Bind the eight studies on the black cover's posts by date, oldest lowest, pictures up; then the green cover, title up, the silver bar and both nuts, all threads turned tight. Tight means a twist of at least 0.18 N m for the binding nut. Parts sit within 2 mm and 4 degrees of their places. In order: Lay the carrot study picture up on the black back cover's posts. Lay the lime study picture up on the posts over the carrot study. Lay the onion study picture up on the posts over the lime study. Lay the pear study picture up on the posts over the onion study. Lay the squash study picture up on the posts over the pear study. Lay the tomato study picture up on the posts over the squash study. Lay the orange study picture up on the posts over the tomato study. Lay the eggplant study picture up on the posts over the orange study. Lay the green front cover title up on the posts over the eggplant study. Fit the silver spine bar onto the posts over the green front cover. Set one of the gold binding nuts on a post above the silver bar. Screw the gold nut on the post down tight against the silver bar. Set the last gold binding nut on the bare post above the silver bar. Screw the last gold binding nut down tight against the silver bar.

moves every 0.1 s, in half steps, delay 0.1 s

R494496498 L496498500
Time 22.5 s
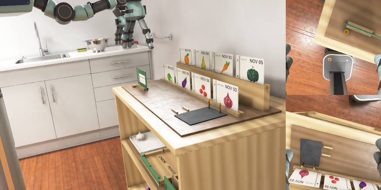C516 R494523490499600500441500581126t500425646i512574647m488574647e458448421 L471531632500600500559500419126t500575645i512426647m488426647e400485598

Lt500502499i500498499m500498499
Lt500510494i500490495m500490495
Lt500519488i500480489m500480489
Lt500523483i500475484m500475484
Lt500518485i500480486m500480486
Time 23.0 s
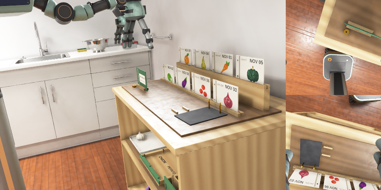C516 R494523490499600500441500581126t500425646i512574647m488574647e458447421 L471531632500600500559500419126t500595633i512406635m488406635e400485598

Lt500511490
hold
hold
R494500500502500501500 L497498501500504500500t500499501i500501500m500501500
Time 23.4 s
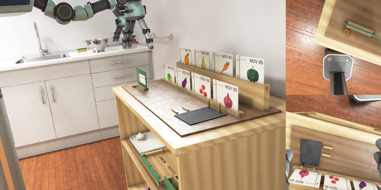C516 R494523490499600500441500581126t500425646i512574647m488574647e458447421 L471531632500600500559500419126t500602626i512398629m488398629e400485598

R479512513507502505500e486548498 L497498501500522500500t500491508i500510506m500510506
R460528529515506511500e480586496 L496498500500544500500t500498502i500501501m500501501
R442544545523510518500e469606502 L496498498500572500500t500490506i500507505m500507505
R428554557527512522500 L496496498498596499500t500495504i500505502m500505502
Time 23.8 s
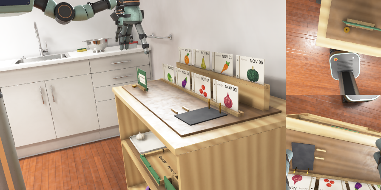C516 R487529496492599510445487582126t500425646i512574647m488574647e454461421 L471531632499600500531500405126t500597630i512402632m488402632e400484598

R422558562529512525500 L496498500498606499500i500504502m500504502
R421556564529512525500 L495498502500606500500i500503501m500503501
R419554568526512526500 L496498500500608500500t500495503i500504502m500504502
R418548570522512525500 L498498499498608499500t500486507i500512506m500512506
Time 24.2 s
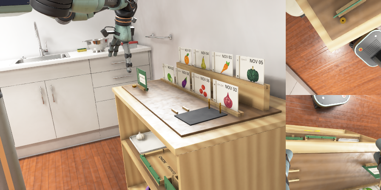C516 R470541510475592531457461582126t500425646i512574647m488574647e441486425 L471531632499600500456500410126t500592635i512408635m488408635e400484598

R415542573520512524500 L498498499498608499500t500497502i500502501m500502501
R412534574516510524500 L495498502500608500500t500504498i500498499m500498499
R411528573513508525500 L496498500500608500500
R410522575511508524500 L496498500500608500500
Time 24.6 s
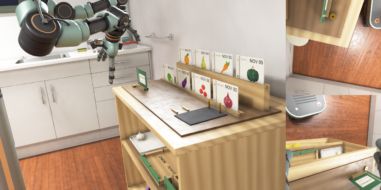C516 R452549526462581544472445578126t500425646i512574647m488574647e422508440 L471531632499600500405499469126t500590636i512411636m488411636e400484599

R411516573509508525500 L497498501500606500500
R415510568507506525500 L498498499500606500500
R428504557504504521500 L498498499498610499500
R451498538501502513500 L496498500498606499500
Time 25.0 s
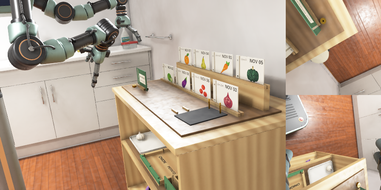C516 R433552541450571550487437576126t500425646i512574647m488574647e403519459 L471531632499600500415500553126t500591635i512410636m488410636e400484598

R474498520501500507500 L496498500500608500500
L496500498501602498500
L487504501497570486500
L470510505491536470500
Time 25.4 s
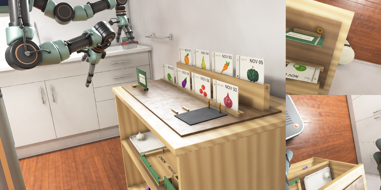C516 R431552543449570550488436576126t500425646i512574647m488574647e400520463 L471531633503600499459502591126t500591635i512410636m488410636e398487598

L451514508490520461500
L442516504492516458500
L441514501494514456500
L433516489502512453500
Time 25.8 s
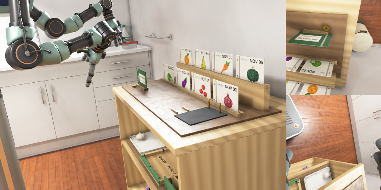C516 R431552543449570550488436576126t500425646i512574647m488574647e400520463 L459535633536593491477518595126t500591635i512410636m488410636e380506596

L426518475508510451500
R498498499 L419518461510508450500
L416514452516506452500
L413518444518504451500
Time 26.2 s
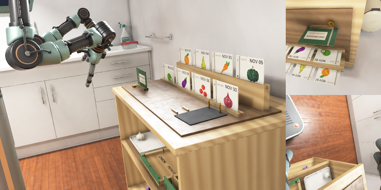C516 R431551543449570550488436576126t500425646i512574647m488574647e400520463 L443538625566575497488515598126t500591635i512410636m488410636e349521584

L411516439520502452500
L413514437521502455500
L416512441519502460500
L430510451516500468500
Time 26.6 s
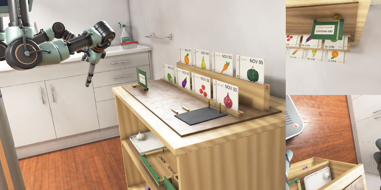C516 R431551543449570550488436576126t500425646i512574647m488574647e400520463 L427541613584554504492504600126t500591635i512410636m488410636e314518566

L450506468511500479500
L474504485507500490500
hold
hold
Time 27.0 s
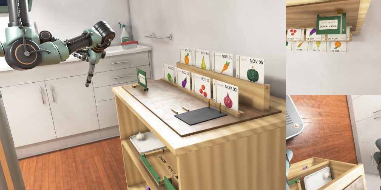C516 R431551543449570550488436576126t500425646i512574647m488574647e400520463 L421541609589545507492499600126t500591635i512410636m488410636e303513560

hold
B500499499
B502497493
B505494485
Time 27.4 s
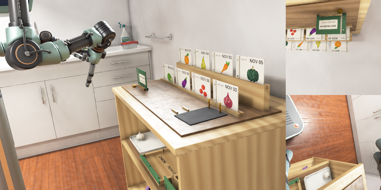C516 R432551542450570551489436576126t500425646i512574647m488574647e400520463 L423541608589545506494500600126t500591635i512410636m488410636e304514560

B508490475
B510485466
B513481457
B515478449
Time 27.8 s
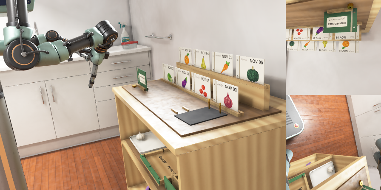C516 R440551533454570555496436577126t500425646i512574647m488574647e401520457 L436541600589545498503500600126t500591635i512410636m488410636e315514563

B517475442
B518472437
B520469430
B521468425
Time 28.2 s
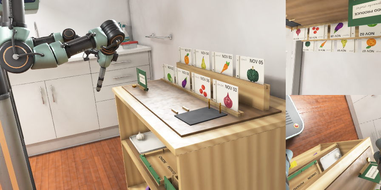C516 R454551512466570563510436576126t500425646i512574647m488574647e402520444 L463541578587545481521500598126t500591635i512410636m488410636e337514564

B522467422
B523464419
B523463418
B523464418
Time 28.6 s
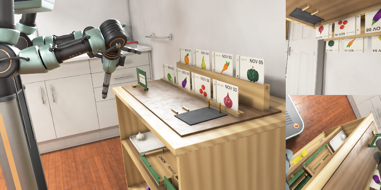C516 R467552478483570570530436571126t500425646i512574647m488574647e399520428 L494541539579545459546500589126t500591635i512410636m488410636e364514560

B523464417
B524464416
B523464419
B521467426
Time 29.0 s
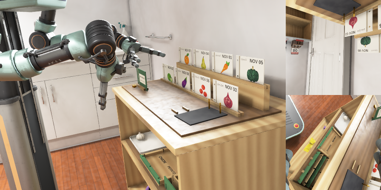C516 R470552445500570572546436562126t500425646i512574647m488574647e392520413 L511541498567545441566500575126t500591635i512410636m488410636e391514550

B520469428
B519472433
B517474440
B515477448
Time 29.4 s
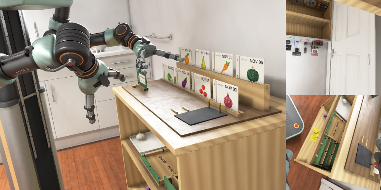C516 R467552419514570570557436552126t500425646i512574647m488574647e384520402 L517541464554545429579500561126t500591635i512410636m488410636e410514537

B513481455
B511484463
B509488471
B506492481
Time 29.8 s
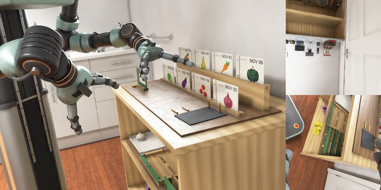C516 R464552406521570569562436546126t500425646i512574647m488574647e379520397 L517541446548545425585499553126t500591635i512410636m488410636e419514528

B503496490
hold
hold
L513512521515502506500t500502498i500498498m500498498
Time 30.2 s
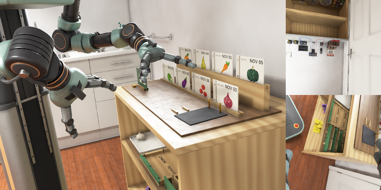C516 R463551405522570568562436545126t500425646i512574647m488574647e378520396 L517541444546545424586500552126t500591635i512410636m488410636e421514526

L529528534532504516500
L546538545548504525500i500498499m500498499
L557546556559504529500
L560548564563504531500
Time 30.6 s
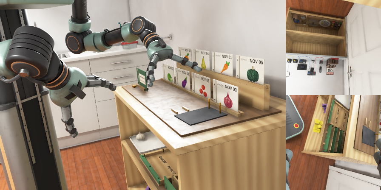C516 R463551405522570568562436545126t500425646i512574647m488574647e378520396 L525550453535573441588498548126t500593633i512408634m488408634e439518530

L562548569565504532500
L558546568563504531500
L555544565563504531500
L556546563564504533500
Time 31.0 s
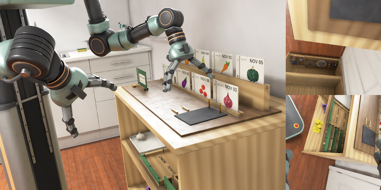C516 R463551405522570568563436545126t500425646i512574647m488574647e378520396 L538561469513597481590497544126t500593633i512407634m488407634e463520519

L552546557562504533500
L540548545555504530500
L528550536550504525500
L518552525542506520500
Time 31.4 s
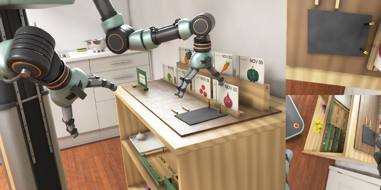C516 R463552405522570568563436545126t500425646i512574647m488574647e378520396 L548572481489596525591500541126t500593633i512407634m488407634e481516502

L509556515527504513500
L502548505513502505500
L497526501
L497506501
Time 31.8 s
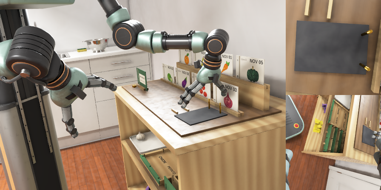C516 R463552405522570568563436545126t500425646i512574647m488574647e378520396 L549580482485593533592500540126t500593633i512407634m488407634e486513495

hold
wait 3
L498498499
L498496499
hold
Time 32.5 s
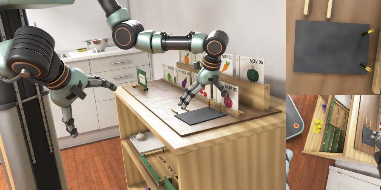C516 R463552405522570568563436545126t500425646i512574647m488574647e378520396 L549580482486593533592500540126t500593633i512407634m488407634e486513496

hold
hold
L491488511495490487500t500501499
L485476526489476474500t500495503i500505503m500505503
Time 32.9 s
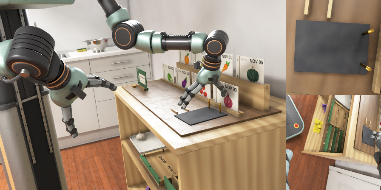C516 R463552405522570568563436545126t500425646i512574647m488574647e378520396 L549579483488594531591497542126t500594633i512407634m488407634e483515498

L479466545485466463500t500498502i500503502m500503502
L484458558482460455500t500496503i500504503m500504503
L497456568480458450500t500487507i500511506m500511506
L515456572479458448500t500499501i500502501m500502501
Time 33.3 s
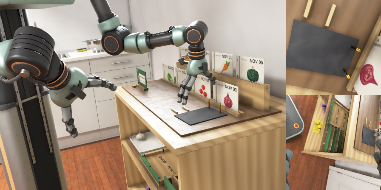C516 R463551405522570568562436545126t500425646i512574647m488574647e378520396 L547570496516597518568476570126t500585638i512415639m488415639e469519519

L527458574478460449500t500502499i500498499m500498499
L536460578478460449500
L545460584476460449500
L549460586476462449500
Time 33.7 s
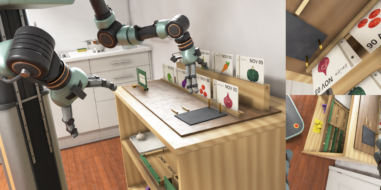C516 R463551405522570568563436545126t500425646i512574647m488574647e378520396 L557562513547588512533470589126t500590636i512411637m488411637e464509548

L551462585476462449500
L553468581476462449500
L557474581476462444500
L557480581478462443500
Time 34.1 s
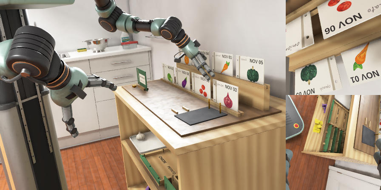C516 R463551405522570568562436545126t500425646i512574647m488574647e378520396 L568556528570570514502478598126t500590636i512411637m488411637e464495565

L556484584480464444500
L554488583483464447500
L543494568487470458500
L531496550490478467500
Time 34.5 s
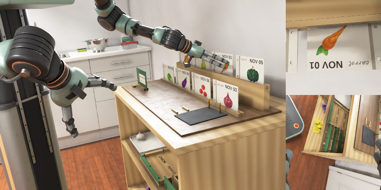C516 R463551405522570568563436545126t500425646i512574647m488574647e378520396 L580553547587542527471497596126t500590636i512411637m488411637e463497563

L515498526495488481500
hold
hold
hold
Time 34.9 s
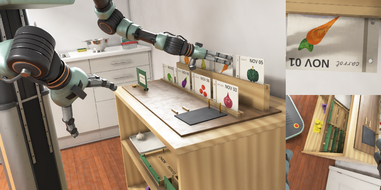C516 R463551405522570568563436545126t500425646i512574647m488574647e378520396 L582553549588537530468500595126t500590636i512411637m488411637e463500560

hold
hold
L498496499
L496496498
L496496498
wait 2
L514504504
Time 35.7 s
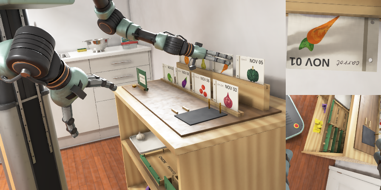C516 R463551405522570568563436545126t500425646i512574647m488574647e378520396 L581553549588537530468500595126t500590636i512411637m488411637e463500561

L529510508499500502500
L534508508
L527502507t500503498i500498498m500498498
L518498508
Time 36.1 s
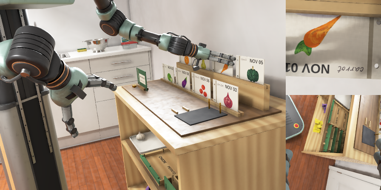C516 R463551405522570568563436545126t500425646i512574647m488574647e378520396 L588555550588538530468500595126t500590635i512411637m488410637e467502557

L511496505
hold
hold
Lt500496503i500503503m500504503
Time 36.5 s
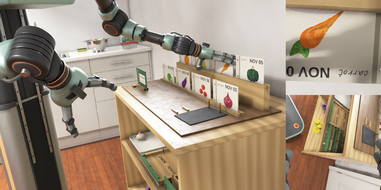C516 R463551405522570568563436545126t500425646i512574647m488574647e378520396 L590555551588538530468500595126t500593634i512409635m488409635e469502556

Lt500488508i500511508m500511508
Lt500488508i500512508m500508506
Lt500499500i500500499m500501500
Lt500496502i500501500m500503501
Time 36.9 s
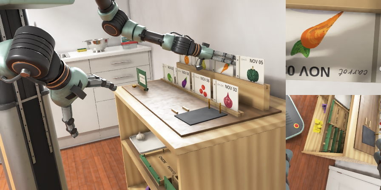C516 R463551405522570568562436545126t500425646i512574647m488574647e378520396 L589555551588538530468500595126t500590636i512412638m488410637e468502556

Lt500492503i500504501m500507502
Lt500491505i500506503m500507504
L493498497t500491505i500508504m500508505
L488498497
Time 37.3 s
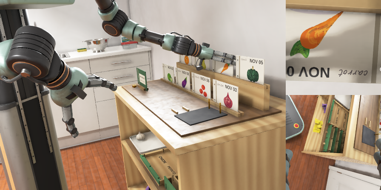C516 R463551405522570568563436545126t500425646i512574647m488574647e378520396 L589555551588538530468500595126t500589636i512413638m488411637e468502556

Lm500508504
Li500506503
hold
hold
L496480498
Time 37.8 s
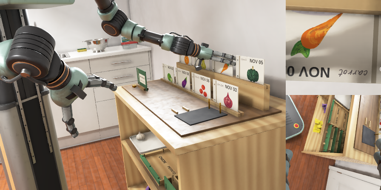C516 R463551405522570568563436545126t500425646i512574647m488574647e378520396 L589555551588538530468500595126t500589636i512413638m488412637e468502557

L496464498
L496454498
L490454498
L470452483501502503500
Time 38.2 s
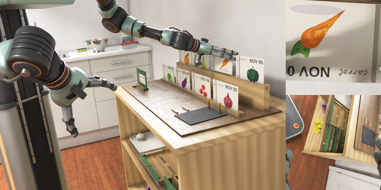C516 R463551405522570568563436545126t500425646i512574647m488574647e378520396 L587546550588538530468500595126t500589636i512413638m488412637e468496563

L448456465502506510500
L436468436510514528500
L436482410516524544500
L438496400519530553500
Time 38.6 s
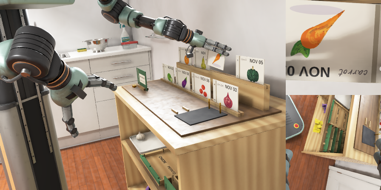C516 R463551405522570568562436545126t500425646i512574647m488574647e378520396 L574541536580555523482486597126t500589636i512413638m488412637e469486570

L441508403519532558500
L445520409520534556500
L449528415519538553500
L449538415519540553500
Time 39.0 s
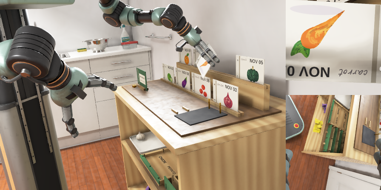C516 R463551405522570568563436545126t500425646i512574647m488574647e378520396 L564546519560578516510472596126t500589636i512413638m488412637e469496562

L451548414519542552500
L456556414518542549500
L460558416518540549500
L461562416520542550500
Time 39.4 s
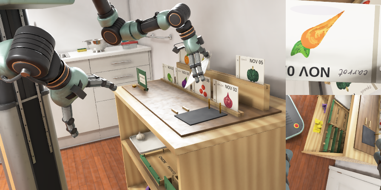C516 R463551405522570568563436545126t500425646i512574647m488574647e378520396 L554558501532594514549471583126t500589636i512413638m488412637e469515535

L468560426520542550500
L477562432520542550500
L487560438519540547500
L494560448518540545500
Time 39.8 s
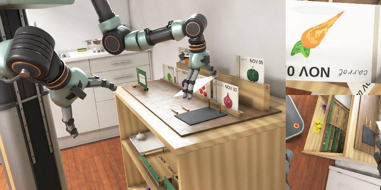C516 R463551405522570568563436545126t500425646i512574647m488574647e378520396 L549572486503597523579484560126t500589636i512413638m488412637e476518508

L500556459517540542500
L502550475513530531500
L501540487507518520500
L498524499503508508500
